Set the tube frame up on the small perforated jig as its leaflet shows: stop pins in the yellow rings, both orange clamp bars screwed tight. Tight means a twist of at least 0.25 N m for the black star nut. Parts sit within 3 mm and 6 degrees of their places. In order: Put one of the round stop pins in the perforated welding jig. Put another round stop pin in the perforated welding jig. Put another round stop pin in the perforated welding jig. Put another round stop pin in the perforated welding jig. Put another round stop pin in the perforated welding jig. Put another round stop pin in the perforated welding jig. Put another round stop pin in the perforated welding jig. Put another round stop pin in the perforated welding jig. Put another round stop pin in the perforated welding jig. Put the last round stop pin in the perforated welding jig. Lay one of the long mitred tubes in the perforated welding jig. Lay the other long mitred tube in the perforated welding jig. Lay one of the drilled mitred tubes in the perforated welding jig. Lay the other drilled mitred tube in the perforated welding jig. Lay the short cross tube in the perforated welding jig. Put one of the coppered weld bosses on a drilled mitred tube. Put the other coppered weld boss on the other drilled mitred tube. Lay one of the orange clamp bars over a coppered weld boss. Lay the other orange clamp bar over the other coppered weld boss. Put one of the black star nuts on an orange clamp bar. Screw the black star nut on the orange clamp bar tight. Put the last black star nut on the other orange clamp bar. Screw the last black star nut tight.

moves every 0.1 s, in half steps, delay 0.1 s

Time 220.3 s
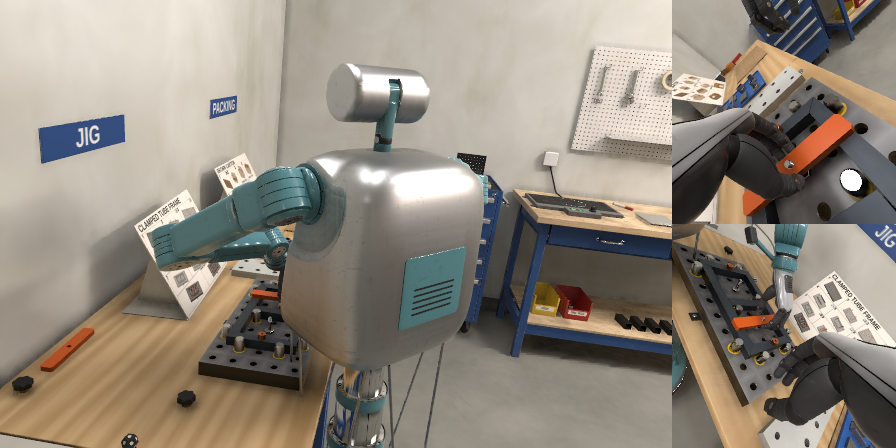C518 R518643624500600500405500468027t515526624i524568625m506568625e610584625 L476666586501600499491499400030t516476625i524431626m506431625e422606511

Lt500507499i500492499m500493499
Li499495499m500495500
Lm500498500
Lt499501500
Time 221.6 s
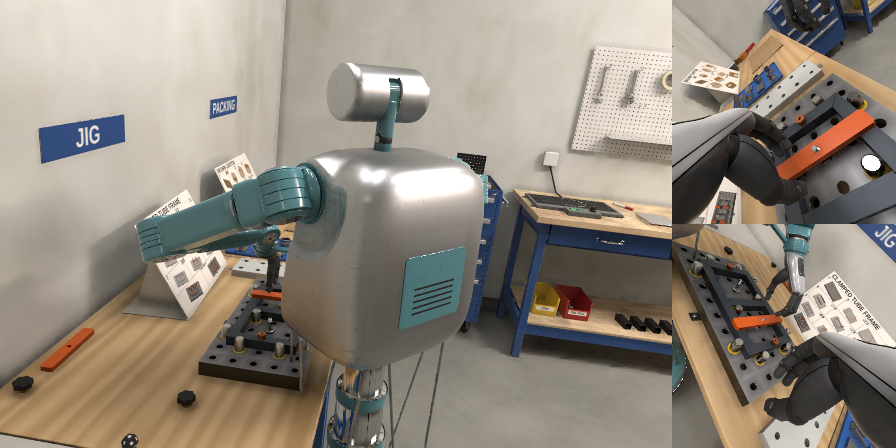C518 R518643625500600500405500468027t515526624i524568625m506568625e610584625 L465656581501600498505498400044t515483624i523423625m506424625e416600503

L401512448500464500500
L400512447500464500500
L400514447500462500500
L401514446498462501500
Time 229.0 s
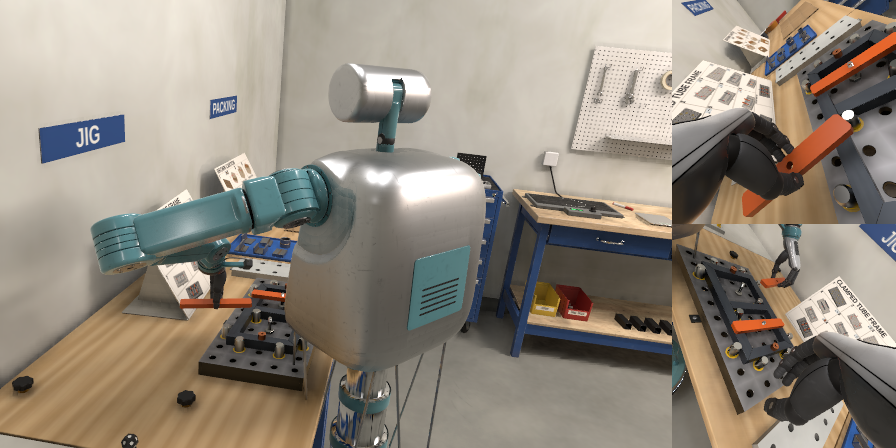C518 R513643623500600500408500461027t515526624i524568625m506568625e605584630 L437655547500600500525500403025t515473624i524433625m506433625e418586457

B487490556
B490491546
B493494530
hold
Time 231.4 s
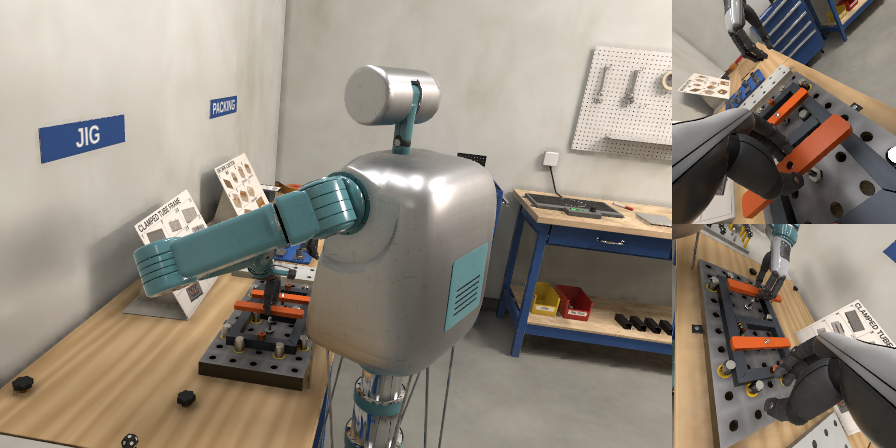C518 R502643615500600500416500445027t515526624i524568625m506568625e590584639 L471656549500600500491500400025t516473624i523433626m506434625e434597462

L500506500
hold
hold
hold
L500498500497502500500
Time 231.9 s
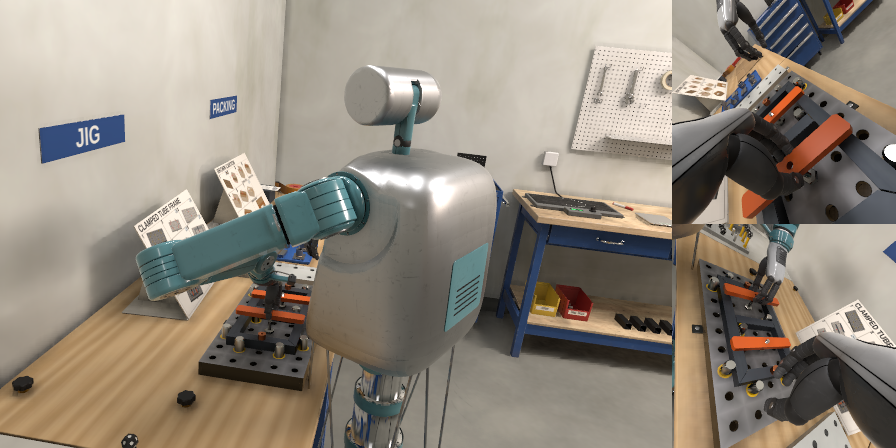C518 R502643615500600500416500445027t515526624i524568625m506568625e590584639 L472660549500600500489500401025t516473624i523433626m506434625e434598462

L498500501494504499500
L500504503
L500508500
L502510499t500483495
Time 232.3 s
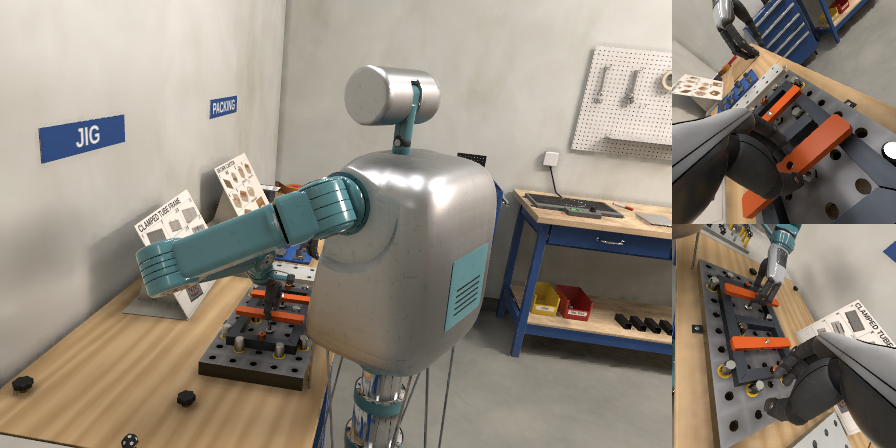C518 R502643615500600500416500445027t515526624i524568625m506568625e590584639 L472661549501600498487498401025t516473624i523433626m506434625e434598464

L502510499
L502508499
L500508500
L500508500
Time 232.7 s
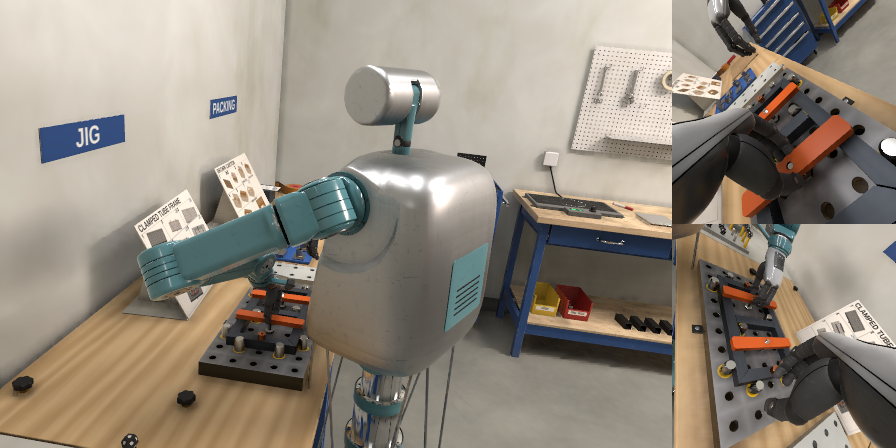C518 R502643615500600500416500445027t515526624i524568625m506568625e590584639 L472663549501600498487498401025t515473624i523433626m506433626e434599464

L501508502
L500504500
L500500500
hold
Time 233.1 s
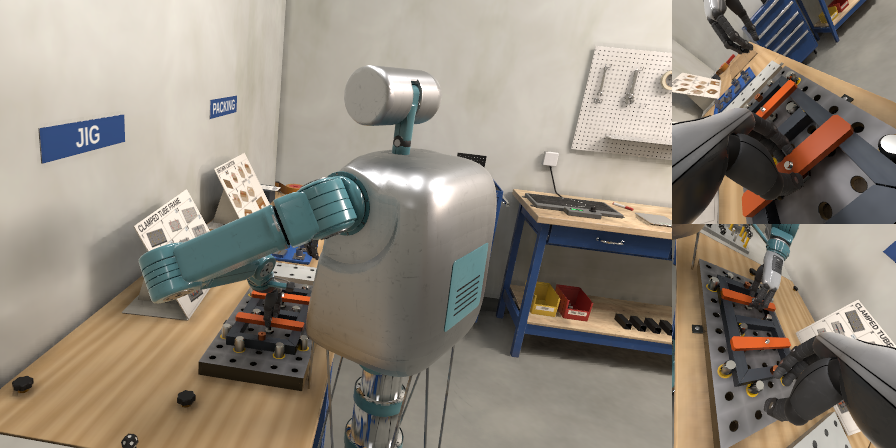C518 R502643615500600500416500445027t515526624i524568625m506568625e590584639 L472665549501600498487498401025t515473624i523433626m506433626e435600464

hold
L500500500t501489497i500506498m500505498
Lt500498500i500501500m500501500
Lt500501500i500499500m500499500
Lt500501500i500498500m500498500
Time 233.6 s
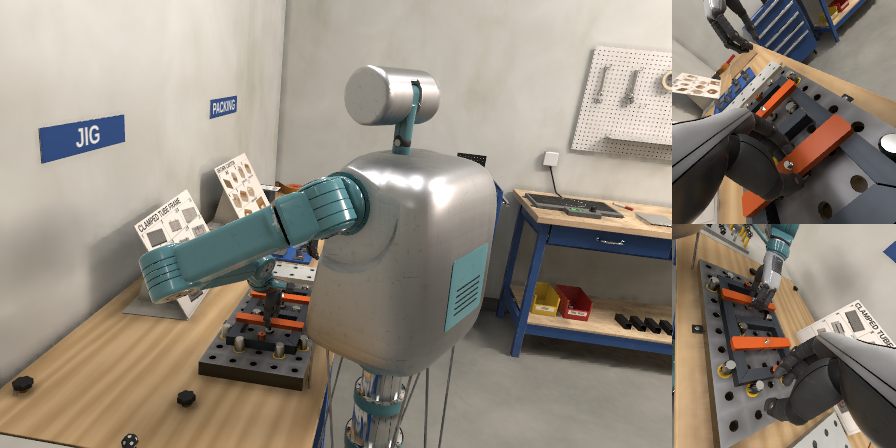C518 R502643615500600500416500445027t515526624i524568625m506568625e590584639 L472666549501600498487498401026t515474625i523433625m506433626e435600464

Lt500501500i500498500m500498500
Lt500502500i500497500m500497500
Lt500507500i500493500m500493500
Lt500508500i500492500m500492500
hold
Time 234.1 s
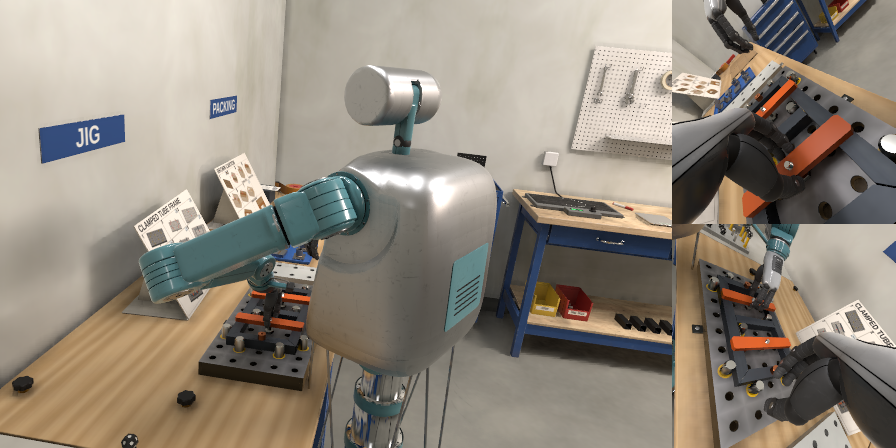C518 R502643615500600500416500445027t515526624i524568625m506568625e590584639 L472665549501600498487498401035t515478625i523429626m506428626e435600464

hold
Lt501501500i501499500
hold
L500490500
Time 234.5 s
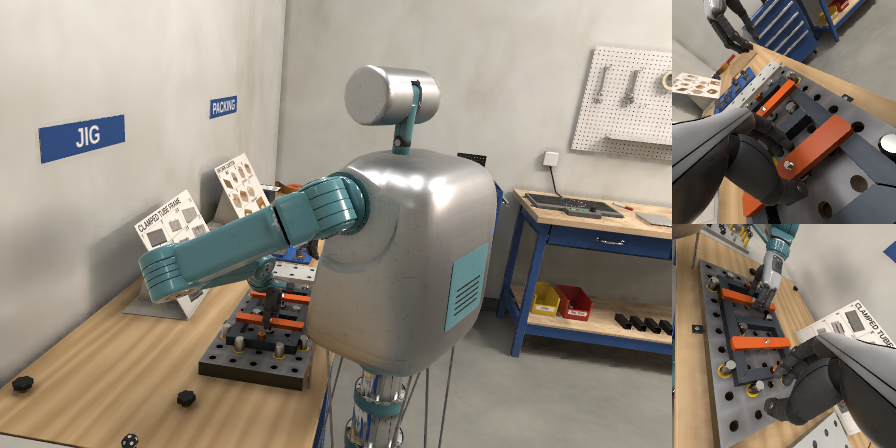C518 R502643615500600500416500445027t515526624i524568625m506568625e590584639 L472665549501600498487498401046t515484625i523423626m506423626e435600464

L500464500
L491446494500496500500
L467452482500486500500
L442470468500476500500
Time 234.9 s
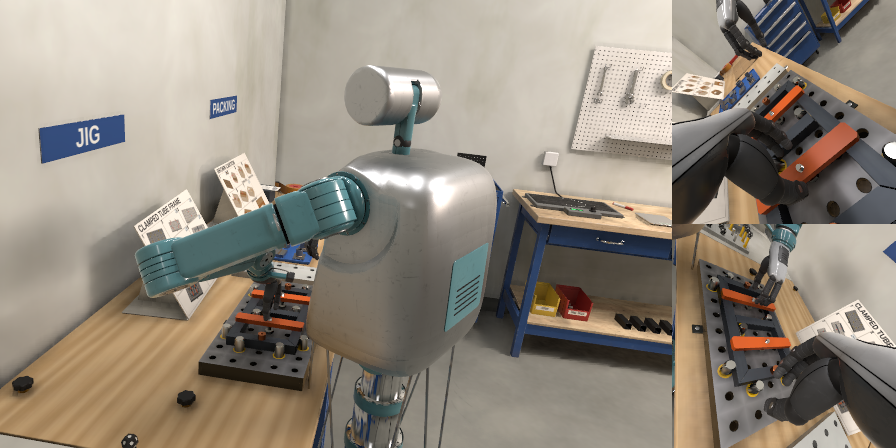C518 R502643615500600500416500445027t515526624i524568625m506568625e590584639 L471658548501600498489498401047t515484625i524423626m506423626e434597463

L422490458500466500500
L412502453500462500500e506472434
L408508451500460500500
L409508450500460500500
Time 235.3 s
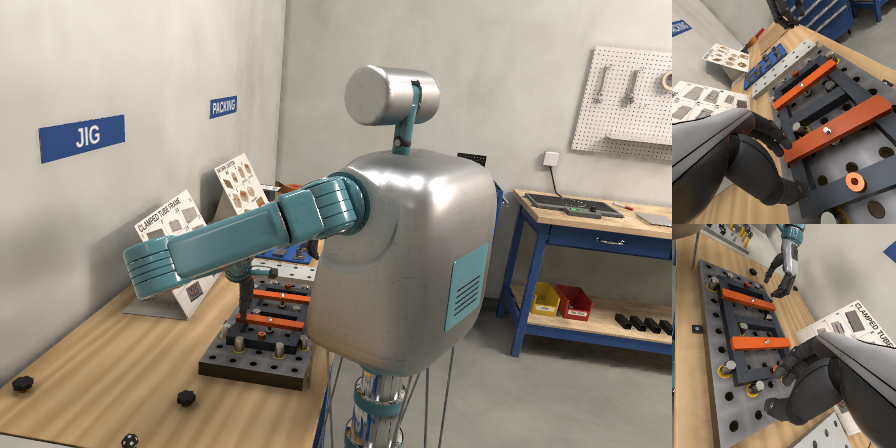C518 R502643615500600500416500445027t515526624i524568625m506568625e590584639 L454656539501600498514498401047t515484625i524423626m506423626e434591450

L408508448500460500500
L408508448501460502500
L409508450500460503500
L409508450498460501500
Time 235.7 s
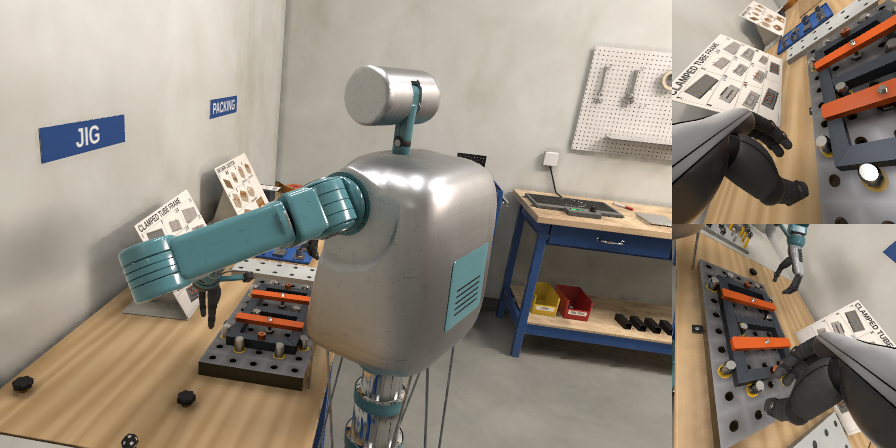C518 R502643615500600500416500445027t515526624i524568625m506568625e590584639 L434657528502600499543499410047t515484625i524423626m506423626e437587438

L409508450500460500500
L409506450501460502500
L409506450501462502500
L409508450498462501500e501488492
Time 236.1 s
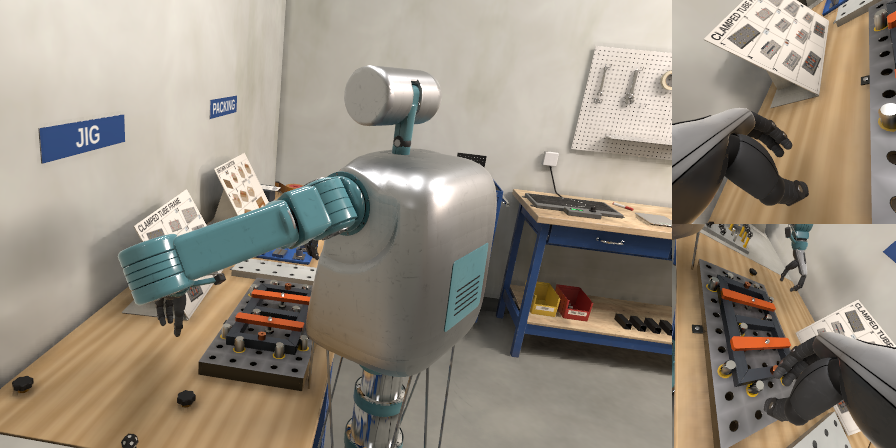C518 R502643615500600500416500445027t515526624i524568625m506568625e590584639 L415659517501600500567499426047t515484625i524423626m506423626e440584432

L409508450498460501500e499490498
L408506451500460503500
L409508450501460502500
L410508451500460500500
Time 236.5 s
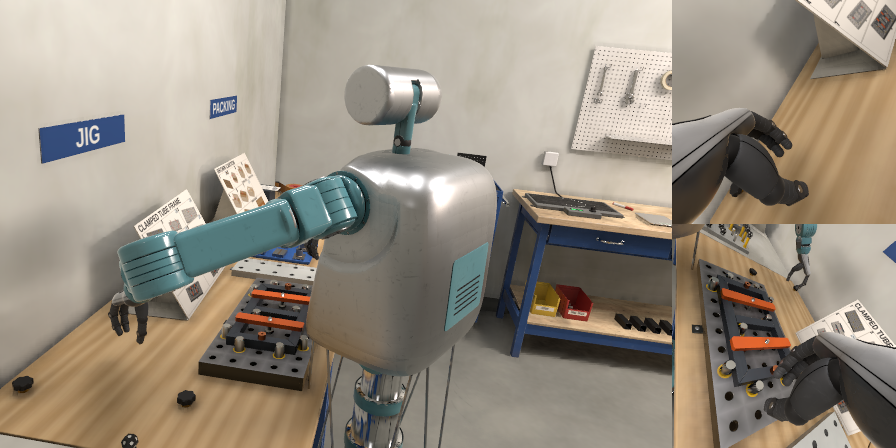C518 R502643615500600500416500445027t515526624i524568625m506568625e590584639 L395661507501600500586499448047t515484625i524423626m506423626e440582431

L410506451498460501500
L410508451500460503500
L409508450500460503500
L409508450498460501500
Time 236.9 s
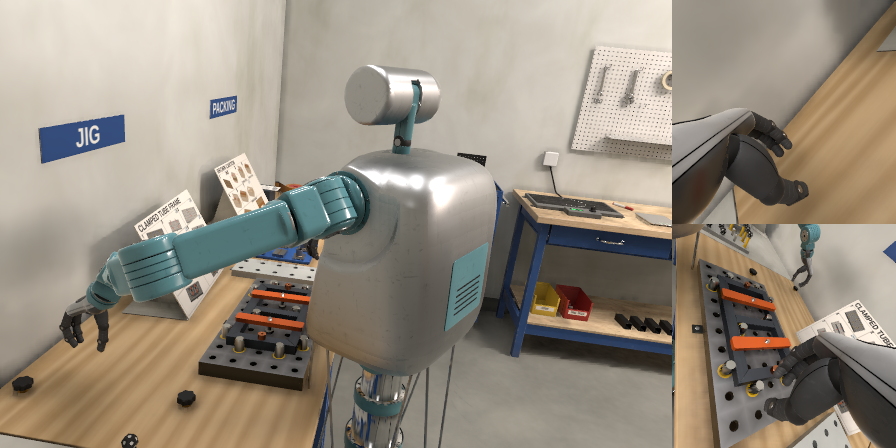C518 R502643615500600500416500445027t515526624i524568625m506568625e590584639 L376662496501600500597499476047t515484625i524423626m506423626e439584434

L408506451498460501500e482512543
L412508453500462503500e481512548
L419510457500466503500
L437518464498472501500
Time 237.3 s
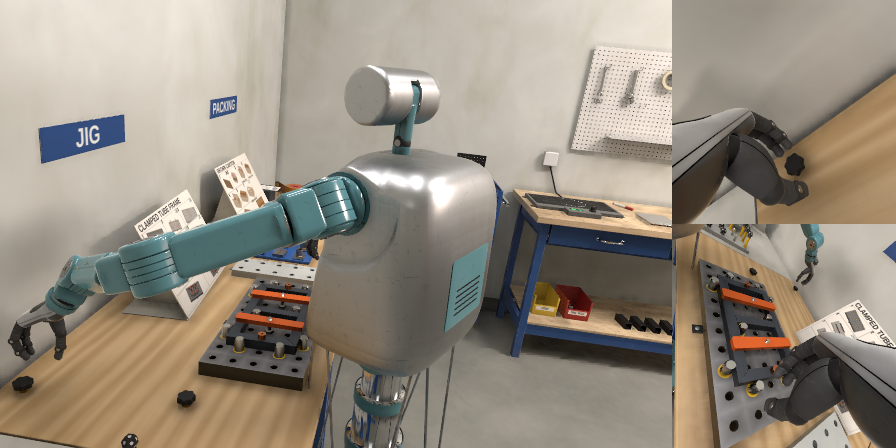C518 R502643615500600500416500445027t515526624i524568625m506568625e590584639 L357664485501600501600499504047t515484625i524423626m506423626e435587443

L463530480498484501500
L484532495500494503500
L497520500
hold
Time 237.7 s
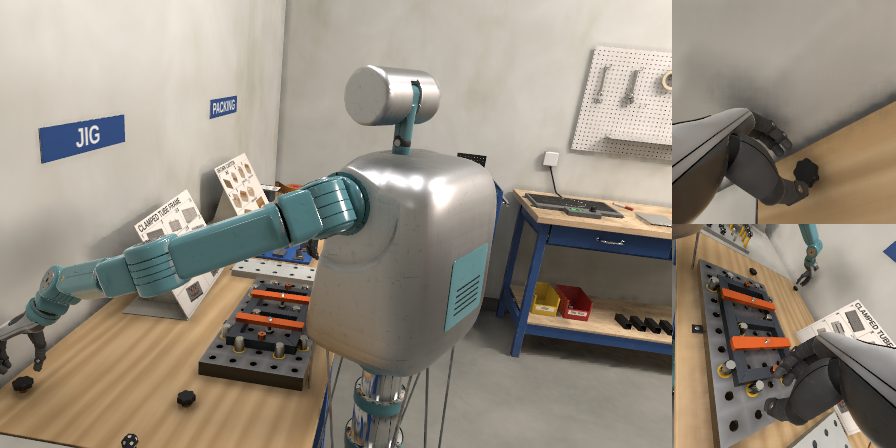C518 R502643615500600500416500445027t515526624i524568625m506568625e590584639 L350670482501600500599499515047t515484625i524423626m506423626e433592453

hold
hold
L498512501t500502500i500498500m500498500
L498524501
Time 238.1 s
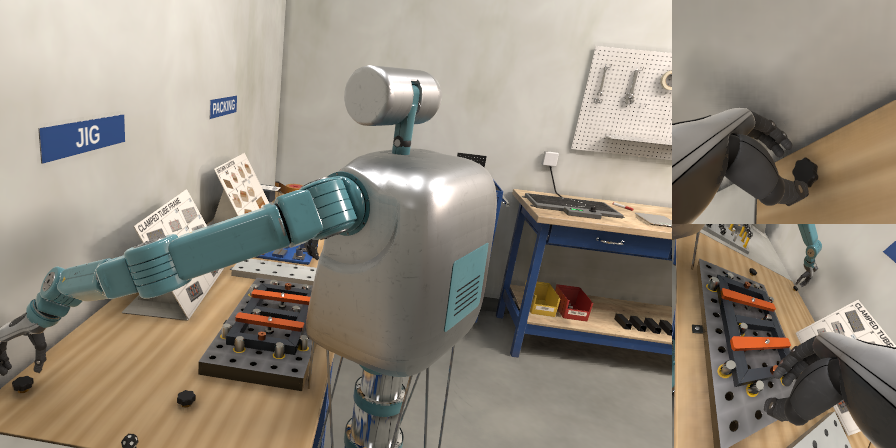C518 R502643615500600500416500445027t515526624i524568625m506568625e590584639 L350670481500600500599500515047t515484625i524422626m506423626e433592453

L500532503
L500532500
L501528502
L500522500
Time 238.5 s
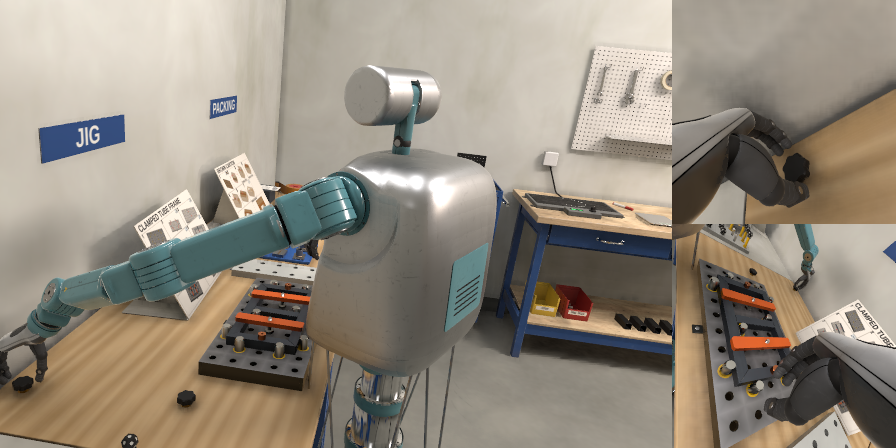C518 R502643615500600500416500445027t515526624i524568625m506568625e590584639 L350677482500600500599500515050t515486625i524421626m506421626e434595457

L500512500
hold
hold
hold
Lt500494500i500505500m500506500
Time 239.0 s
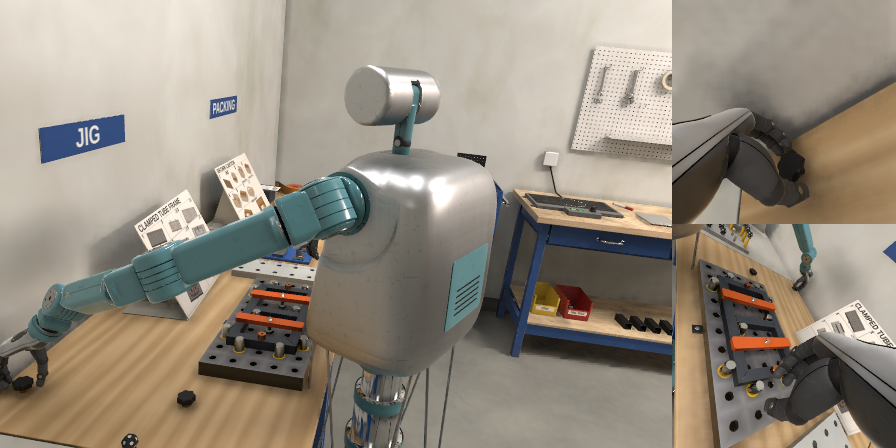C518 R502643615500600500416500445027t515526624i524568625m506568625e590584639 L350679482500600500599500515050t515486625i524421626m506421626e434597460

hold
Lt500494500i500506500m500506500
Lt500495500i500506500m500506500
Lt500495500i500506500m500506500
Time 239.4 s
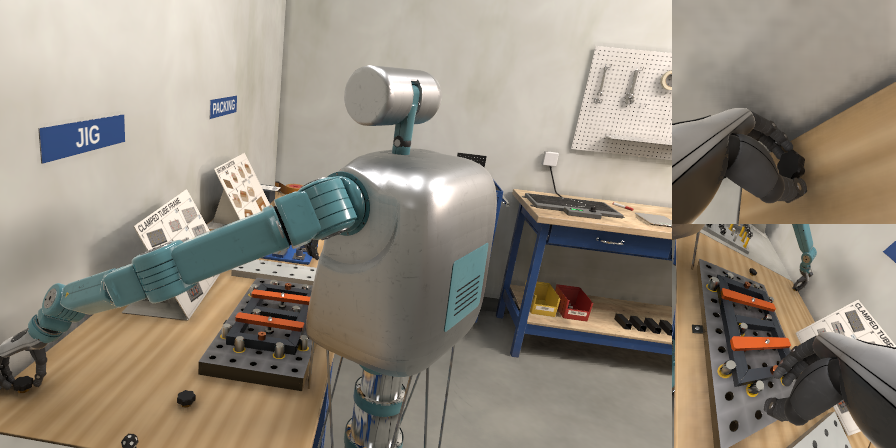C518 R502643615500600500416500445027t515526624i524568625m506568625e590584639 L350679482500600500599500515038t515480625i524427626m506427626e434597460

Lt500499500i500506500m500506500
Lt500496499i499502499m500502499
Lt500491498i499503499m500503498
Lt501486497i499504499m500504498
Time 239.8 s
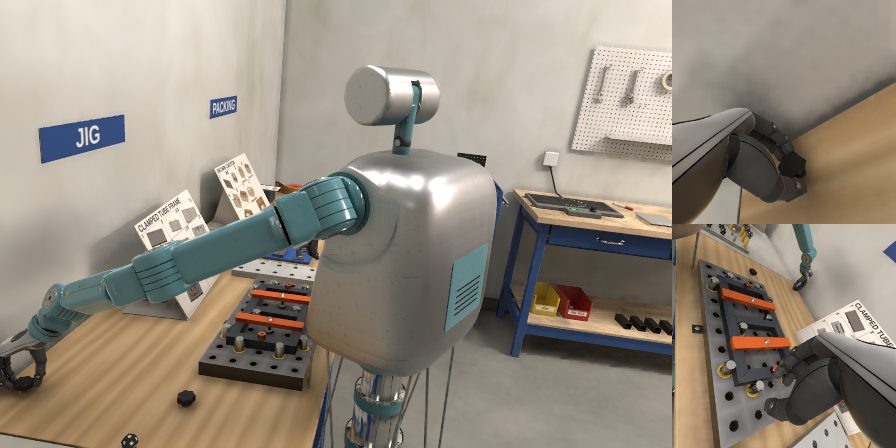C518 R502643615500600500416500445027t515526624i524568625m506568625e590584639 L350679482500600500599500515034t515480625i524430626m506430626e434597459

Lm500505498
L502486503500502500500t501489498i499506499
L509462506500504500500
L525452514500514500500
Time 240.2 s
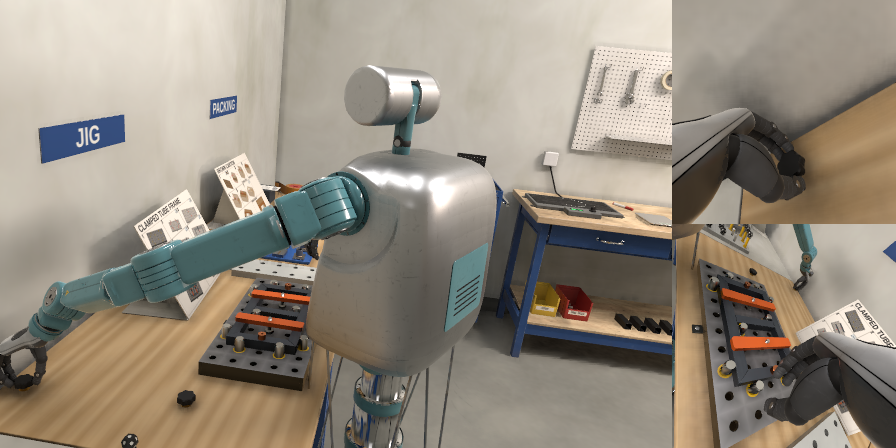C518 R502643615500600500416500445027t515526624i524568625m506568625e590584639 L351677482500600500599500514033t515478624i524430626m506430625e434597458

L553462528500526500500
L573476539500536500500e512468432
L581484543499540498500e513472443
L582486545499540498500e513476453
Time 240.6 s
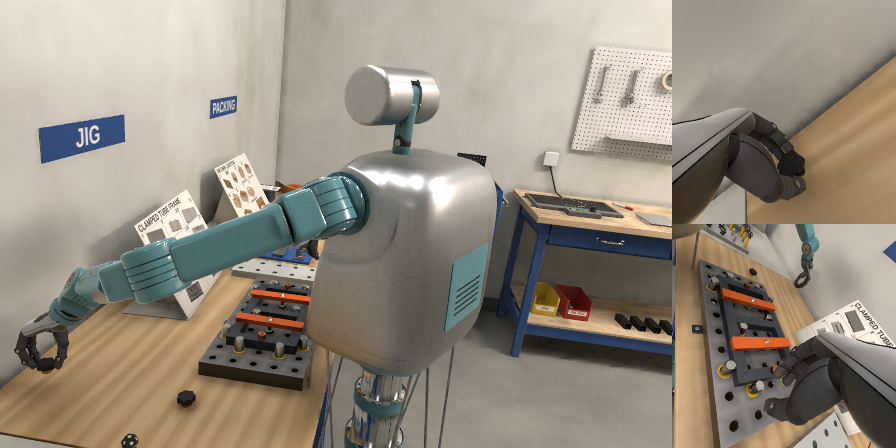C518 R502643615500600500416500445027t515526624i524568625m506568625e590584639 L360670487499600500600501497033t515478624i524430626m506430625e436590444

L584490545502540499500
L584490545502540499500
L583490546500542497500
L580488546500542497500
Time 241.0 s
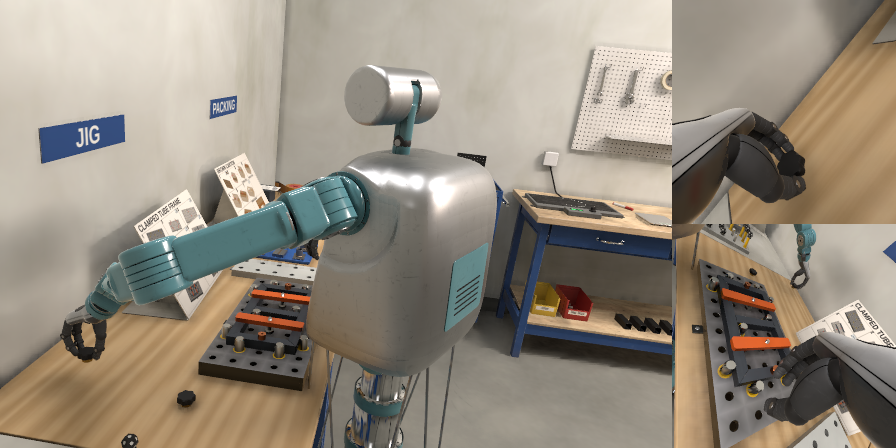C518 R502643615500600500416500445027t515526624i524568625m506568625e590584639 L378667497499600500595501469033t515478624i524430626m506430625e439586435

L582488545500540497500
L583488546500540500500
L582488545500540500500
L582488545500540497500
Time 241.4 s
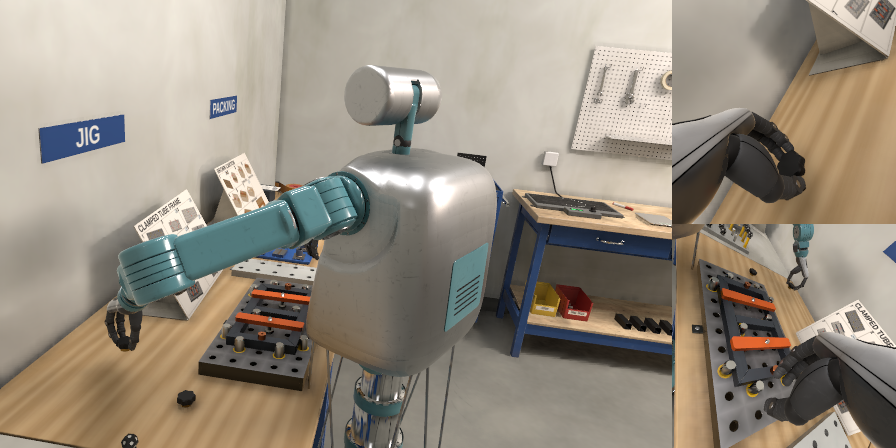C518 R502643615500600500416500445027t515526624i524568625m506568625e590584639 L397664508499600500579501439033t515478624i524430626m506430625e440584432

L582488545500540497500
L580488546500540500500e493494507
L582488545500540500500
L580486546502540499500
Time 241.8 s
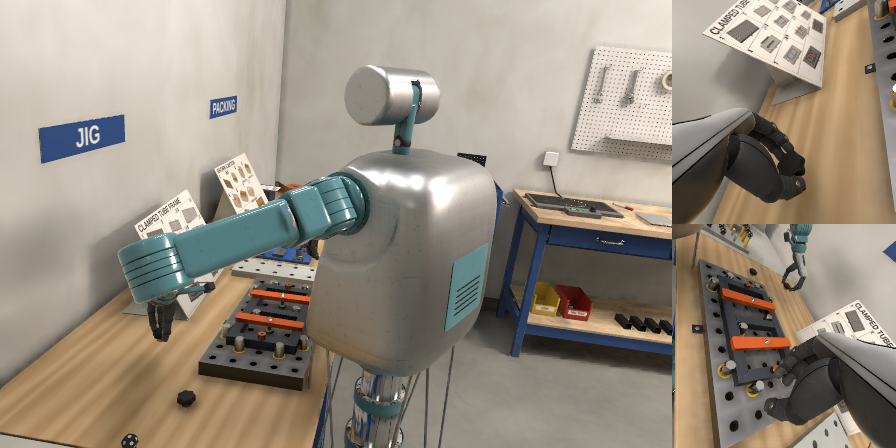C518 R502643615500600500416500445027t515526624i524568625m506568625e590584639 L412662516499600500561500421033t515478624i524430626m506430625e440583432

L582488545500540497500
L582488545499540498500
L582488545500540500500
L580488546500540500500
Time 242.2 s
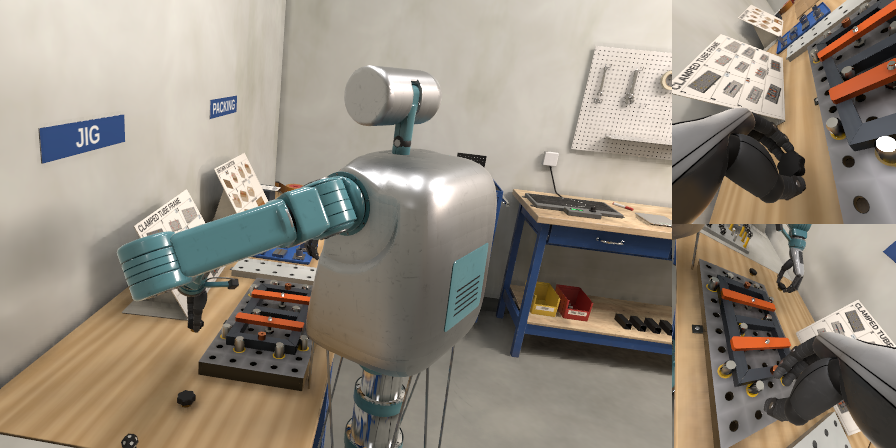C518 R502643615500600500416500445027t515526624i524568625m506568625e590584639 L432659527499600500531500405033t515478624i524430626m506430625e438584435

L582488545499540498500
L582486545500540497500
L579486544502540499500
L581488543500540500500e481506558
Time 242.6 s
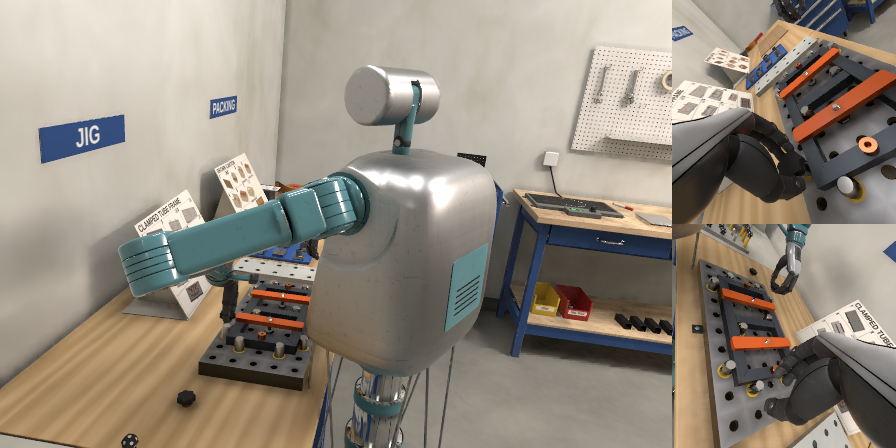C518 R502643615500600500416500445027t515526624i524568625m506568625e590584639 L447656535500600500506500400033t515478624i524430626m506430625e435587443

L582488545500540500500
L576490544500538500500
L570492538499534498500
L554504530499526498500
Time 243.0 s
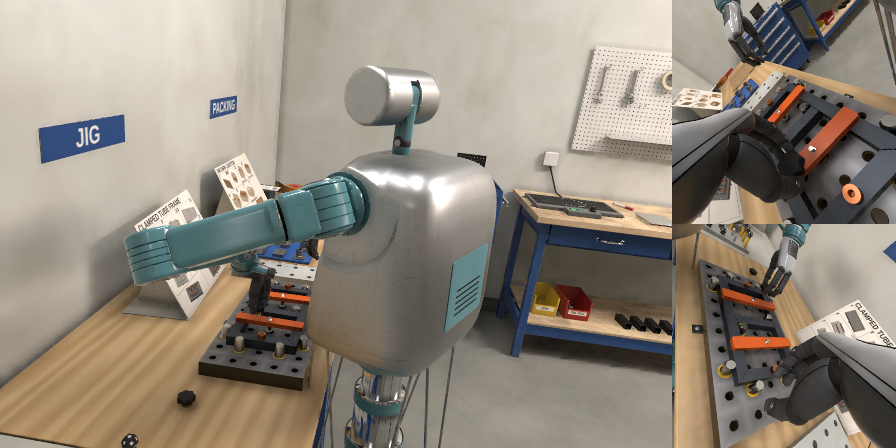C518 R502643615500600500416500445027t515526624i524568625m506568625e590584639 L464654545499600500477500403033t515478624i524430626m506430625e431589456

L533520518502516499500
L515522507502508499500
L506512501
hold
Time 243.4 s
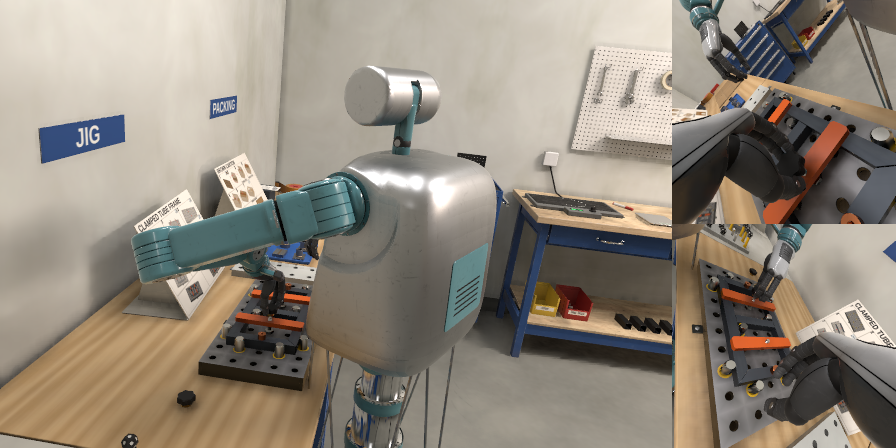C518 R502643615500600500416500445027t515526624i524568625m506568625e590584639 L472657549500600500463500407033t515478624i524430626m506430625e431592464

hold
hold
L497500500500500497500t500490498
L497502500503500493500
L497506500503500493500
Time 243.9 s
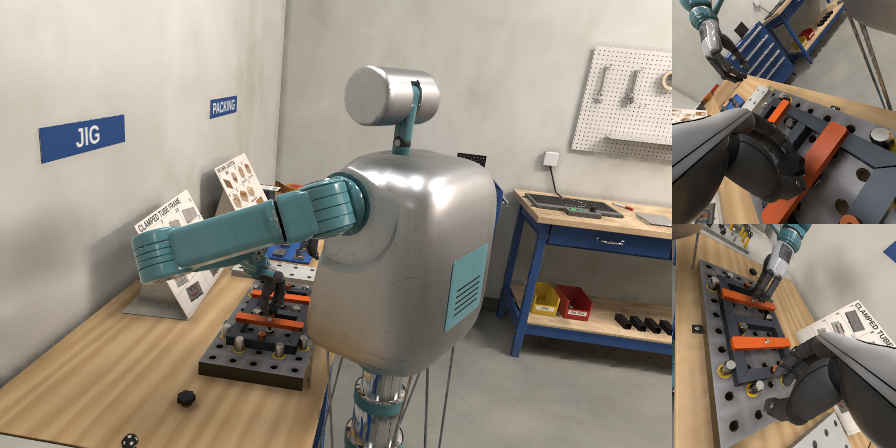C518 R502643615500600500416500445027t515526624i524568625m506568625e590584639 L472657549501600500463500407033t515478624i524430626m506430625e431592464

L500510500
L500510500
L500510500
L500512500
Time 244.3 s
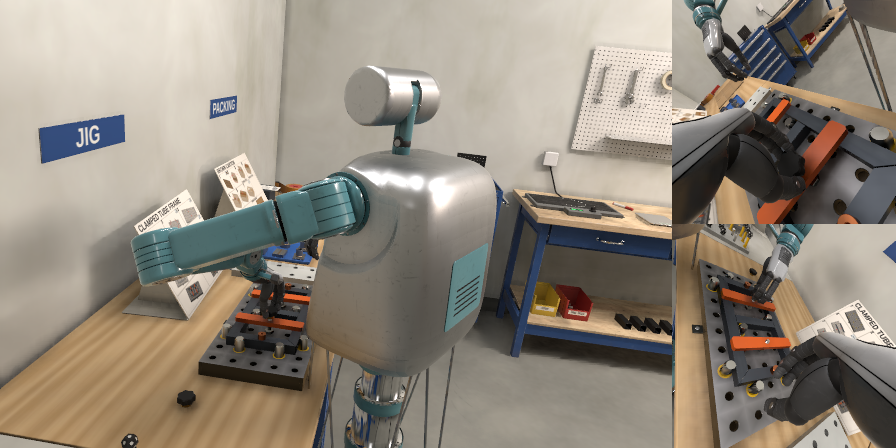C518 R502643615500600500416500445027t515526624i524568625m506568625e590584639 L472659549504600501463503407033t515478624i524430626m506430625e432592463

L500500500
hold
hold
hold
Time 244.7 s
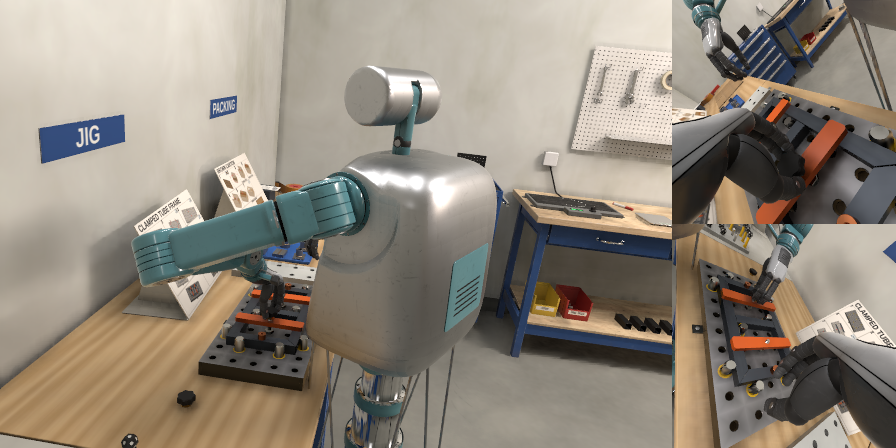C518 R502643615500600500416500445027t515526624i524568625m506568625e590584639 L472659549504600501463502407033t515478624i524430626m506430625e432593463

hold
hold
L500500500500506500500
L500500500500532500500
L500502500500558500500
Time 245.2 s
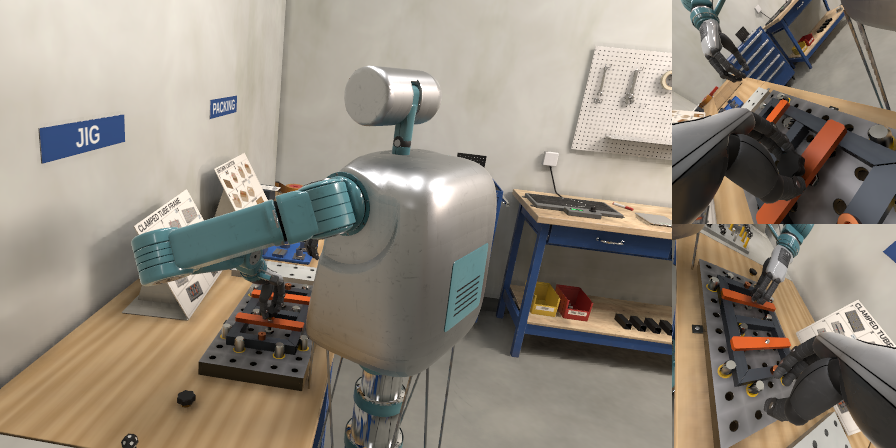C518 R502643615500600500416500445027t515526624i524568625m506568625e590584639 L472659549504600501462503408033t515478624i524430626m506430625e431592464

L498502501500572500500
L498502501500582500500
L500500500500588500500
L500500500502572499500
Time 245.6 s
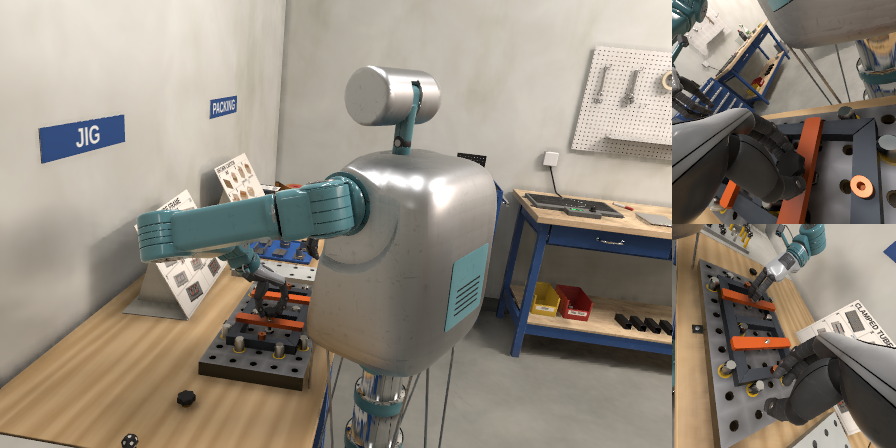C518 R502643615500600500416500445027t515526624i524568625m506568625e590584639 L472659549504600499418502443033t516478624i524430626m506430625e429586473

L500500500502536499500
L500500500500510500500
hold
hold
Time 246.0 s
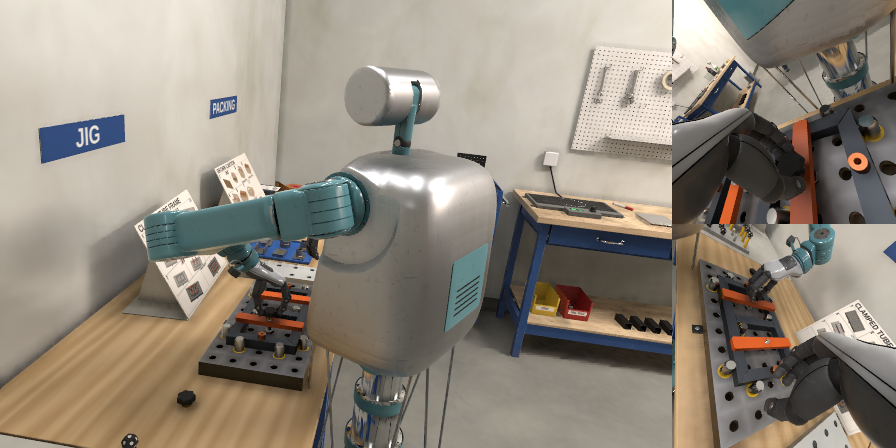C518 R502643615500600500416500445027t515526624i524568625m506568625e590584639 L472659549504600499406503465033t516478624i524430626m506430625e430588480

L500498500
L500494500
L500492500t498489498i500506498
L500500500
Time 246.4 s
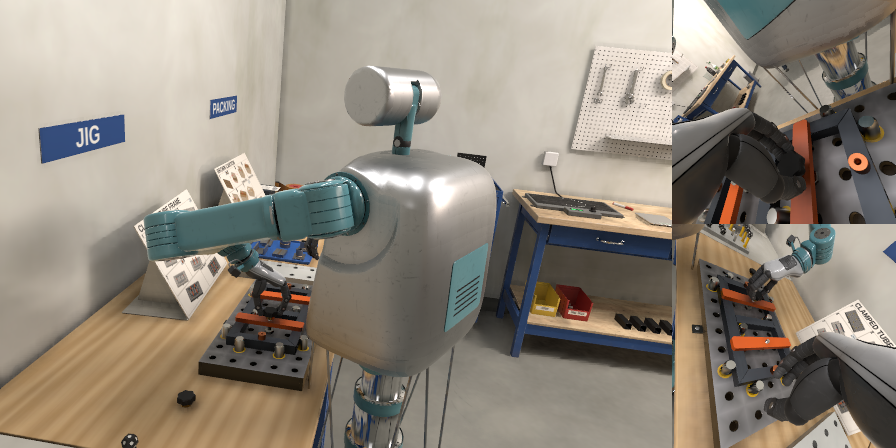C518 R502643615500600500416500445027t515526624i524568625m506568625e590584639 L472659549504600498406503465033t516478624i524430626m506430625e430588480

hold
hold
hold
hold
hold
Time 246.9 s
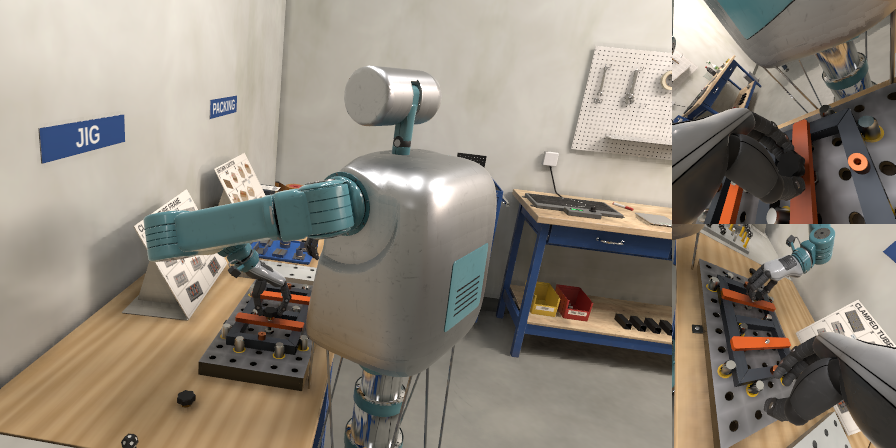C518 R502643615500600500416500445027t515526624i524568625m506568625e590584639 L472659549504600498406503465034t515478624i525430625m506430625e430588480

Lt500490498i499505499
Lt500495499i500502499m500502499
Lt500501500i500499500m500499500
hold
Lt500502500i500499500m500499500
Lt500502500i500498500m500498500
Lt500503500i500497500m500496500
Lt500504500i499495500m500495500
Lt500503500m500496500
hold
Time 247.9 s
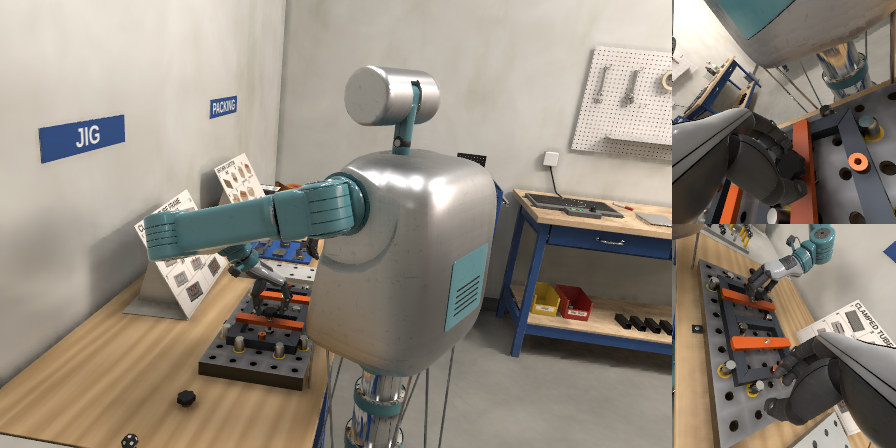C518 R502643615500600500416500445027t515526624i524568625m506568625e590584639 L472659549504600499406503465044t515483624i524425625m506424625e430588480

hold
L484500512500492503500
L461500528502482506500
L471500514503474508500
L504500478502472506500
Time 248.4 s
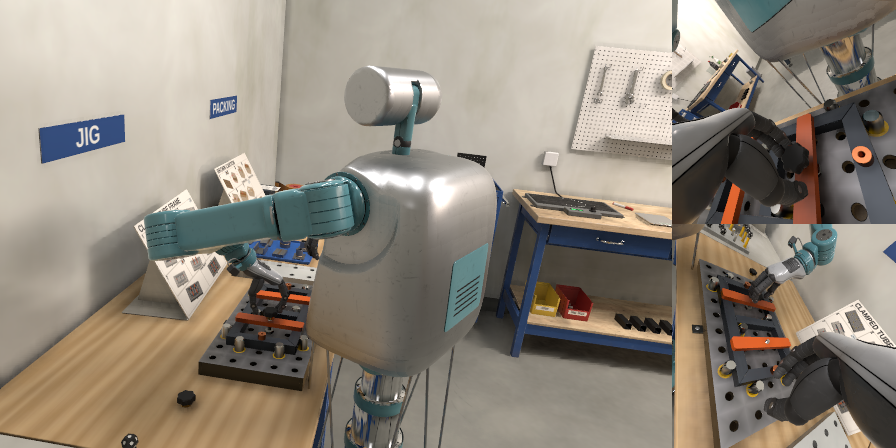C518 R502643615500600500416500445027t515526624i524568625m506568625e590584639 L469659552502600499409501459047t515484624i524421625m506423625e430588480

L527500448501472502500
L535502435500472500500i500505500
L541502461499472498500e499492464
L551502505499472498500i500502500m500506499
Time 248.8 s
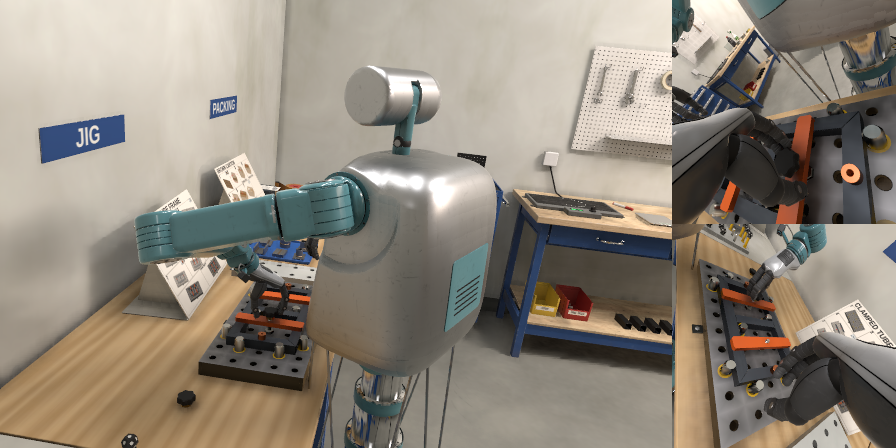C518 R502643615500600500416500445027t515526624i524568625m506568625e590584639 L471659547499600501418500443049t515484624i524421625m506419626e429586470

L528500539500472500500i500499500
L486500545500472500500m500501500
L454498543502472499500
L447498546502472499500t498498500m500499500
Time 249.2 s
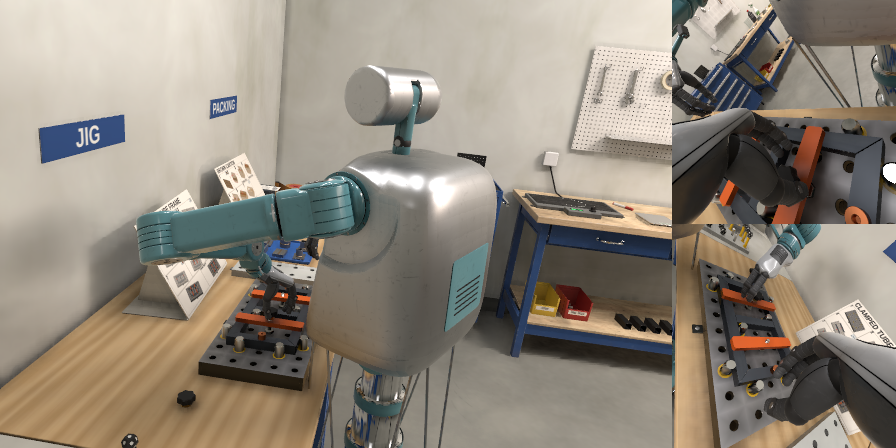C518 R502643615500600500416500445027t515526624i524568625m506568625e590584639 L477659548499600500431499427046t515484624i524423625m506423625e429587472

L451500521500472500500t496495500
L458500476500472500500
L488500452501472502500t500499500
L531502458500472500500
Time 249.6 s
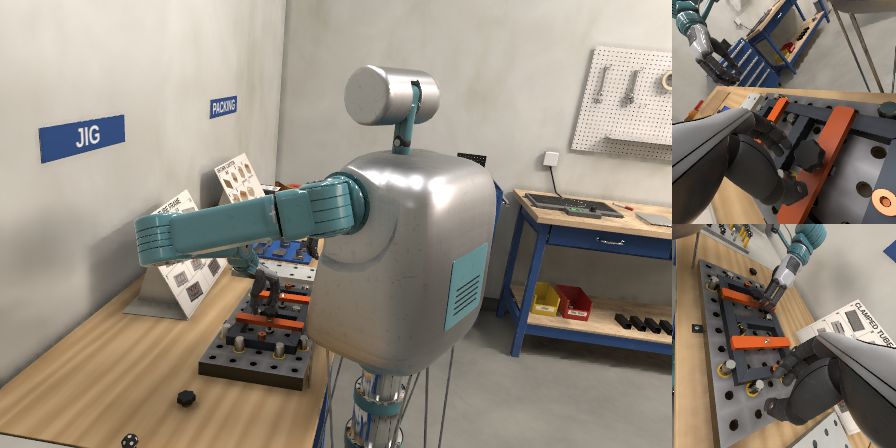C518 R502643616500600500416500445027t515526624i524568625m506568625e590584639 L467659554500600499448499415046t515484625i524423625m506422625e429587469

L557500469500480500500
L564500469i501505500
L553500488500498500500i501505500
L538502525i500502500m501506499e503520542
